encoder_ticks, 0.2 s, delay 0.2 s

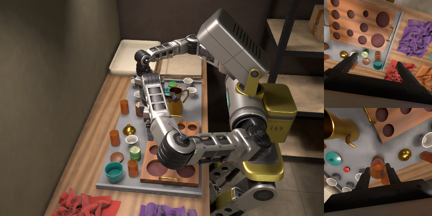R joints 88 51 -86 92 -91 92 -124, 484 -270 172, 0 0 -100, 26 96 -1, 43. L joints 113 32 -93 105 -69 94 -107, 393 95 295, 0 0 -100, 0 100 0, 110. Torso joints 373. Base. Camera 274 881 1063, 8 -76 -65, -99 -10 0
3046,2629,1068,3091,1007,3100,635,43,3332,2416,989,3248,1263,3115,835,110,373,0,0,2048

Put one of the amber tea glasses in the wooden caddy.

3003,2595,1056,3256,975,3067,835,37,3332,2416,990,3247,1263,3115,835,110,373,0,0,2048
